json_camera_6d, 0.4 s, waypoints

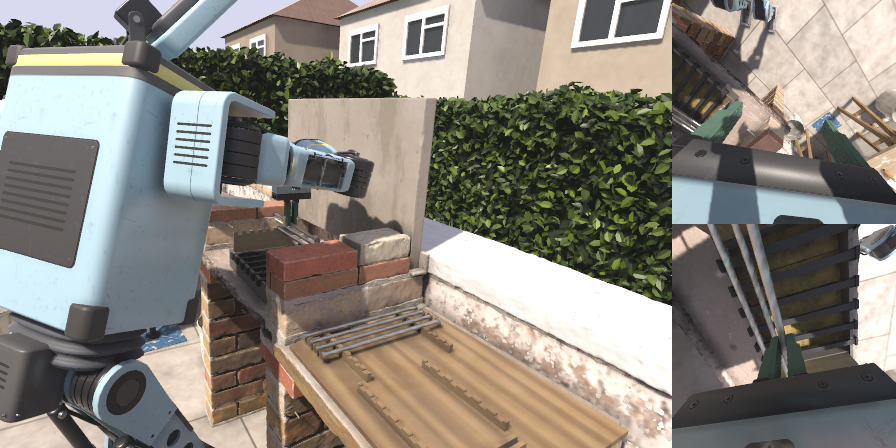R -140 -7 1263, -5 97 25, -87 8 -48, 9. L -568 -241 1199, -5 96 26, -91 -15 38, 110. Base. Camera 506, 5 -96 -26
{"right": {"position": [-0.140, -0.007, 1.263], "rotation": [0.483, 0.244, -0.841, -0.875, 0.083, -0.478], "gripper": 0.009}, "left": {"position": [-0.568, -0.241, 1.199], "rotation": [-0.409, 0.218, -0.886, -0.912, -0.147, 0.384], "gripper": 0.110}, "base": [0.000, 0.000, 0.000]}

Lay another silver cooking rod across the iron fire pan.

{"right": {"position": [-0.152, 0.023, 1.278], "rotation": [0.515, 0.246, -0.821, -0.856, 0.093, -0.509], "gripper": 0.000}, "left": {"position": [-0.568, -0.241, 1.198], "rotation": [-0.409, 0.218, -0.886, -0.912, -0.147, 0.384], "gripper": 0.110}, "base": [0.000, 0.000, 0.000]}
